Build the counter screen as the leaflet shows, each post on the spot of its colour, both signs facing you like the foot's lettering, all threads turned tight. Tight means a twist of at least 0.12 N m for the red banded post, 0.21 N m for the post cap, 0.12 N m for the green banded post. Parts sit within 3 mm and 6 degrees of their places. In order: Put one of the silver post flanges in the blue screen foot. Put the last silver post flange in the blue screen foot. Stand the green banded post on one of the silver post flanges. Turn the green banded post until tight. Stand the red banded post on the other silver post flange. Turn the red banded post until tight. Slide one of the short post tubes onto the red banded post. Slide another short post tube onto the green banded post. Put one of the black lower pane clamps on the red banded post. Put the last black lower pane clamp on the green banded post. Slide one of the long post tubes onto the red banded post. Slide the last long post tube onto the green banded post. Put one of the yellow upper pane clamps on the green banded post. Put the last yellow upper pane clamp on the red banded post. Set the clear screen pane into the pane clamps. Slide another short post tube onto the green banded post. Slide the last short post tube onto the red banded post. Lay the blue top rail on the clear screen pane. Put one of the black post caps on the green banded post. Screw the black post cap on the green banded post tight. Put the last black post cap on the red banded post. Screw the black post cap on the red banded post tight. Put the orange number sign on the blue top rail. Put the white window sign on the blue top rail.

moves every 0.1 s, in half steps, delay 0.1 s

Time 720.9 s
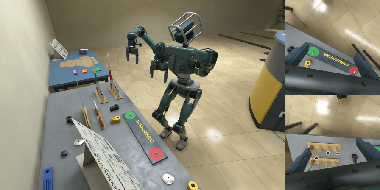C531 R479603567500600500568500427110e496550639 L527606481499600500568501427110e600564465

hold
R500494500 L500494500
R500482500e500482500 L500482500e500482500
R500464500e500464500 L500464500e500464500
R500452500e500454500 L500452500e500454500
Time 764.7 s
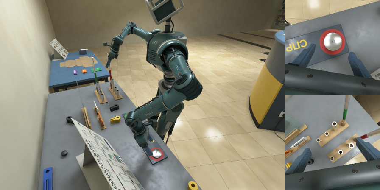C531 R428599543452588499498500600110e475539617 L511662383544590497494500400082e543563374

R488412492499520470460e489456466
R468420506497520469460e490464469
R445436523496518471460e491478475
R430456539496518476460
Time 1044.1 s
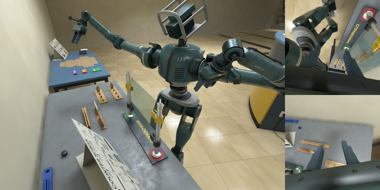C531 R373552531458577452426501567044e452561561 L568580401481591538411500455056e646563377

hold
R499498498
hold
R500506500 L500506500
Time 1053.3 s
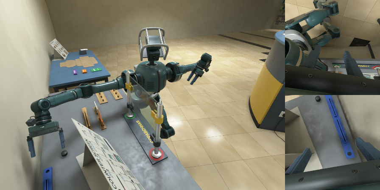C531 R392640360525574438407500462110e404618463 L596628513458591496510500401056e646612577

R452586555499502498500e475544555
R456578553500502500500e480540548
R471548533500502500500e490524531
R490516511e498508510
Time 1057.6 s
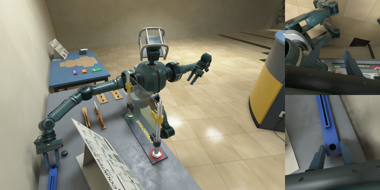C531 R386670362523576439406500465036e403622465 L596628513458591496510500401056e646612577

R475482557504500500500
R469494571
R466500579
R466498579500502500500
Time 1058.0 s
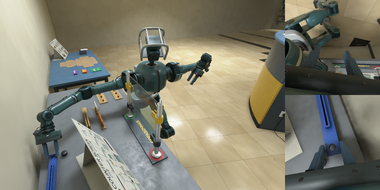C531 R381666374522579442407500465036e398629475 L596628513458591496510500401056e646612577

R466498579
R466498579
R466500579
R468500580e498526558
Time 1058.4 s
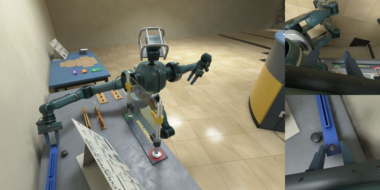C531 R373666391521579442406500465036e395636489 L596628513458591496510500401056e646612577

R468498580500502500500e501524561
R470498579e504524557
R471498581500504500500e503518556
R471498581
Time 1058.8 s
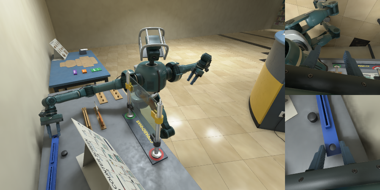C531 R366666408521579442406500466036e395641502 L596628513458591496510500401056e646612577

R471498581499502498500
R472500579499502498500e509516544
R475508571497502499500e510522537
R481516559495502498500
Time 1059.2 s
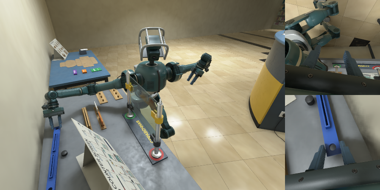C531 R360666425520579442405500468036e396643513 L596628513458591496510500401056e646612577

R486524546492502497500
R491528537489504496500
R494530525492502497500
R497524512495502498500
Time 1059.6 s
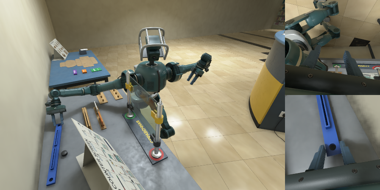C531 R356670436520575437405500469036e399649520 L596628513458591496510500401056e646612577

R500514504
hold
hold
hold
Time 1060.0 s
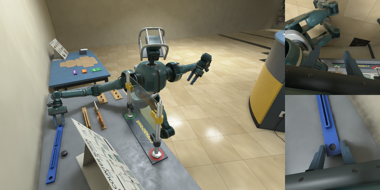C531 R356674438521573435405500470036e401651521 L596628513458591496510500401056e646612577

R498502501500500500520
hold
R500502500
hold
hold
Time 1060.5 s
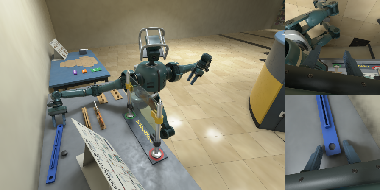C531 R356674438521573435405500470054e401651521 L596628513458591496510500401056e646612577

hold
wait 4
R497498499
hold
R498498501
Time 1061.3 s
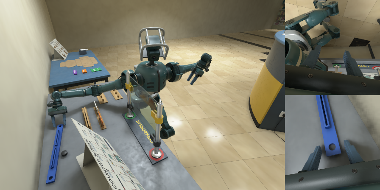C531 R355674437521573435405500470056e401651521 L596628513458591496510500401056e646612577

hold
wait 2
R500492500e499492498 L500492500e500492500
R500480500e499478498 L500480500e500478500
R500466500e499464498 L500466500e500464500
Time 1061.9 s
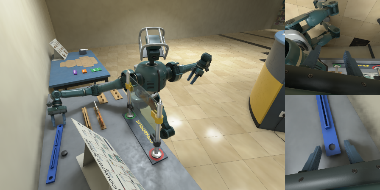C531 R355672438521573435405500470056e401651521 L596627513458591496510500401056e646611577

R500454500e499456498 L500454500e500456500
R500444500e497450499 L500444500e501450497
R500446500e497450499 L500446500e501450497
R500452500e498452501 L500452500e500454500
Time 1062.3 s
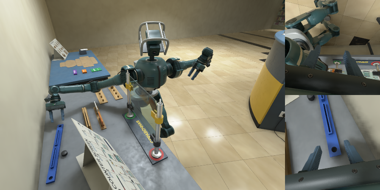C531 R355662438521573435405500470056e401642521 L596616513458591496510500401056e646602577

R500456500e500456500 L500456500e500456500
R500456500e499456498 L500456500e500456500
R500456500e499456498 L500456500e500456500
R500456500e499456498 L500456500e500456500
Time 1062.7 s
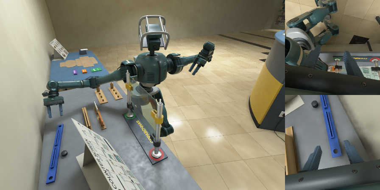C531 R355652438521573435405500470056e400632521 L596606513458591496510500401056e646592577

R500456500e500454500 L500456500e500456500
R500458500e500454500 L500460500e499456503
R500468500e502460499 L500468500e498460505
R500484500e502476499 L500482500e498478505
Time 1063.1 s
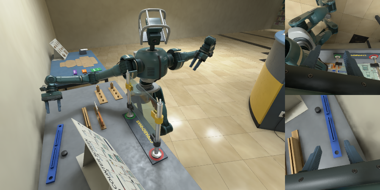C531 R355643438521573435405500470056e400622521 L596598513458591496510500401056e646583577

Re500492500
hold
hold
hold
hold
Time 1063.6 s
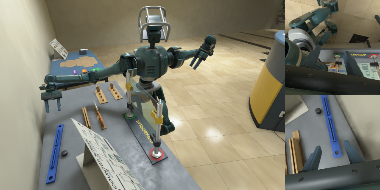C531 R355642438521573435405500470056e401619521 L596596513458591496510500401056e646580577

R507492506503484501504
R514486511508468503500
R517482512508462503500
R515484513508462503500
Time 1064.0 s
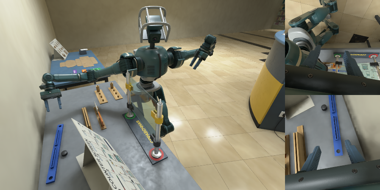C531 R357640439529576441410500456060e399616519 L596596513458591496510500401056e646580577

R515484513506464504500
R514484511507464506500
R514484511507462506500
R514484511507462506500e488458483
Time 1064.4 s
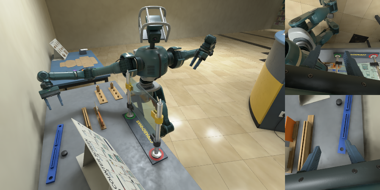C531 R360637442540580455425500433060e396610514 L596596513458591496510500401056e646580577

R513484509505464506500e486448489
R513484509505464506500e489444490
R510486508505462506500e493446484
R510486507503462507500e491446480
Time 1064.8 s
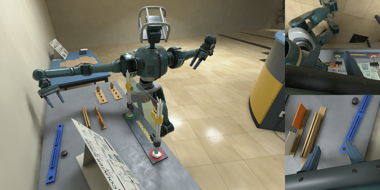C531 R363634444546584471446500416060e394600511 L596596513458591496510500401056e646580577

R511486504503464507500e494448481
R511488504503464507500e496460482
R510488502501462508500e499462478
R509492500501464508500e500458480
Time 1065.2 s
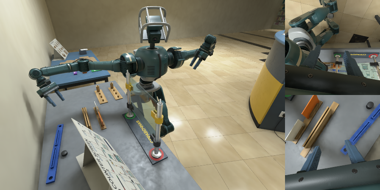C531 R366632445548587486472500404060e393589507 L596596513458591496510500401056e646580577

R507492497502464510500e501464478
R509490496501462508500e503472479
R508492494500462509500e502474479
R507494492500464509500e502476481
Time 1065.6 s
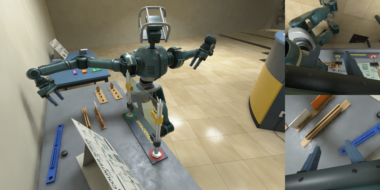C531 R367630445544590500499500400060e393582503 L596596513458591496510500401056e646580577

R507496490500464509500
R506498489499464507500
R505498487497462508500e502486481
R503500483497462508500e506478480
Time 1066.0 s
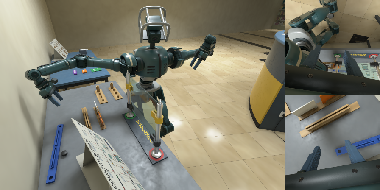C531 R369630443537592510526500404060e393579499 L596596513458591496510500401056e646580577

R504502480497464508500e504486480
R505504478497464508500e502498481
R504506474495464509500
R503506472494464507500
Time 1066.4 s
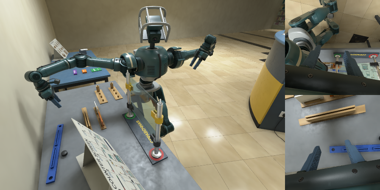C531 R370630438527595517552500414060e394576495 L596596513458591496510500401056e646580577

R504508470496462506500
R502510466494462507500
R502514462494464505500
R502516460494464505500
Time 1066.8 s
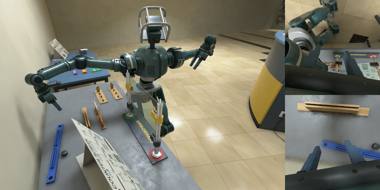C531 R371632431517597519573500432060e395577490 L596596513458591496510500401056e646580577

R503518457494464505500
R501520453492464506500
R500522452491464504500
R499524450493462503500
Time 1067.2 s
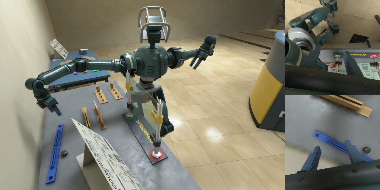C531 R371636422509598517589500454060e396579483 L596596513458591496510500401056e646580577

R499526445493462503500
R499530445493464503500
R499532444490464502500
R499532444489462500500
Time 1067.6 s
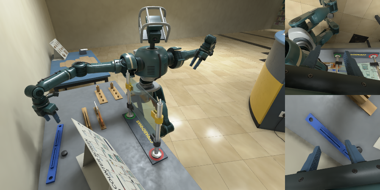C531 R371642410502599513598500480060e398584474 L596596513458591496510500401056e646580577

R501532445491462500500
R500534447492464501500
R502534451491464500500
R502532460490464498500
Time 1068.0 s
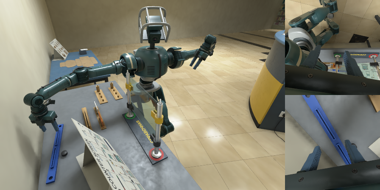C531 R371649399500600507600500508060e403589465 L596596513458591496510500401056e646580577

R504528470490462498500
R504524480491466500500
R502514490494478501500
hold
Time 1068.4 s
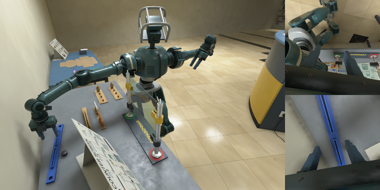C531 R372655393500600500594500533060e405593460 L596596513458591496510500401056e646580577

R500500500
hold
R500506500
R504536498
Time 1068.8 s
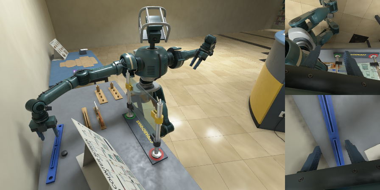C531 R372655393500600499594500534060e405592461 L596596513458591496510500401056e646580577

R506570499502500499500
R504584500
R502578499
R500562500
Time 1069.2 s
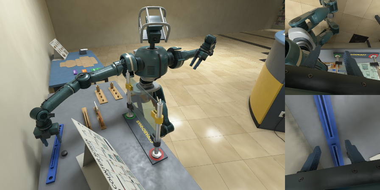C531 R373669393500600500594500534060e407597458 L596596513458591496510500401056e646580577

R500546500
R500524500
R500508500
hold
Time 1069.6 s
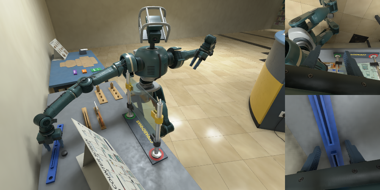C531 R373678393500600500594499534060e410602455 L596596513458591496510500401056e646580577

hold
R502500499500500500460
R500500500500500500460
R500500500500500500460
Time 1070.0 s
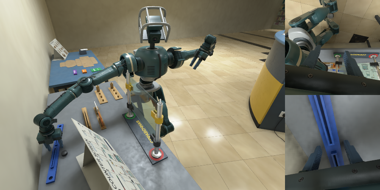C531 R373678393500600500594500534050e410602455 L596596513458591496510500401056e646580577

R500500500500500500460
R500500500500500500464
hold
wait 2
R500476500
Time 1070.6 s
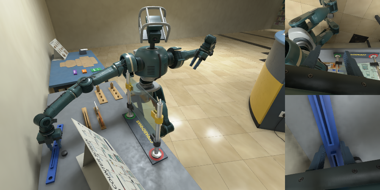C531 R373678393500600500594500534035e410602455 L596596513458591496510500401056e646580577

R500452500
R500438500
R504436498
R515424489
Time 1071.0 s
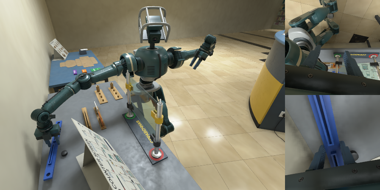C531 R373668393500600500594500534035e408598458 L596596513458591496510500401056e646580577

R526410479
R534404474
R539406474500498500500
R543408474
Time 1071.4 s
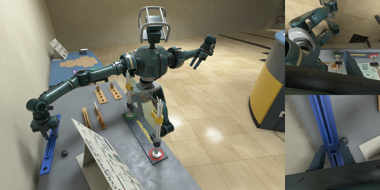C531 R379649388500600500594500534035e406593459 L596596513458591496510500401056e646580577

R546408475501498497500e515484476
R548410476501498497500e518482472
R552412479e523482472
R557414481500498500500e524482476
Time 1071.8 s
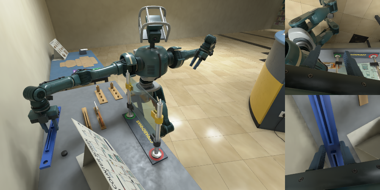C531 R388629383500600500593500536035e410590455 L596596513458591496510500401056e646580577

R561416483500496500500
R558428487
R553440491
R554446493500498500500
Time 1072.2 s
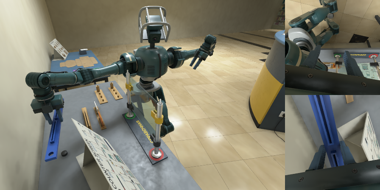C531 R400612380500600500593500537035e414586449 L596596513458591496510500401056e646580577

R557446496
R560444497499498498500
R568444500501498497500
R579442504501496497500
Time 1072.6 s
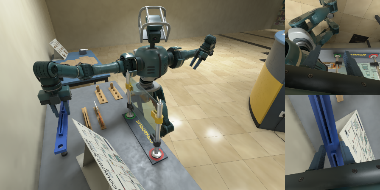C531 R413600380500600500592500538035e416578448 L596596513458591496510500401056e646580577

R588440510500496500500
R591444516
R593450521500496500500
R594456528
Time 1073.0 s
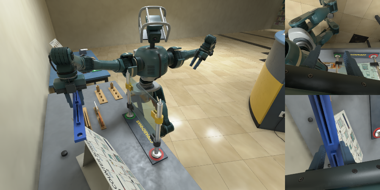C531 R431588383500600500592500540035e419567449 L596596513458591496510500401056e646580577

R594462534500496500500
R594466538
R593470546502496499500
R590474554501496497500
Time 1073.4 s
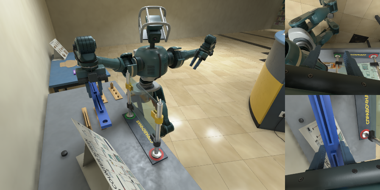C531 R451580391499600500591501542035e421560451 L596596513458591496510500401056e646580577

R586478560499496498500
R583480566500496500500e506480508
R579480572500496500500e507478510
R572482577499496498500e504484509
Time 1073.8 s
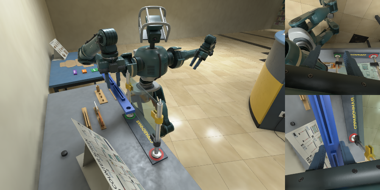C531 R469576404499600500590501544035e422556452 L596596513458591496510500401056e646580577

R551486560e502490505
R522494529502498499500e501494502
R504498505
hold
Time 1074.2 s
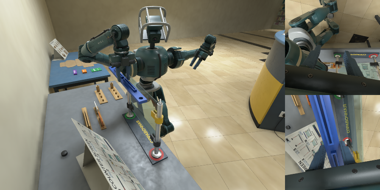C531 R478574414500600500589500545035e422553454 L596596513458591496510500401056e646580577

hold
hold
R529500515
R560502530497500499500
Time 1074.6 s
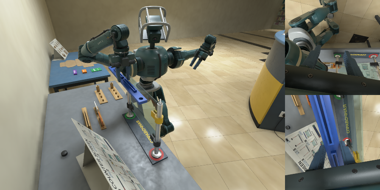C531 R478574414500600501589500545035e423553453 L596596513458591496510500401056e646580577

R572502538
R570502538
R566504534e531472497
R558506531
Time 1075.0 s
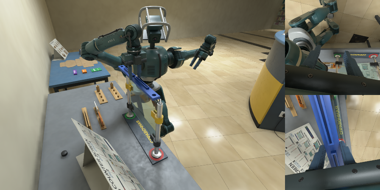C531 R493576422500600499589500546035e428549452 L596596513458591496510500401056e646580577

R535512519
R512520508
R500524500
R500522500
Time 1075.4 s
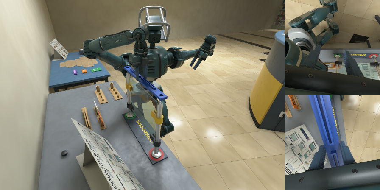C531 R499579426500600500589500546035e431547451 L596596513458591496510500401056e646580577

R500512500
hold
hold
R500498500
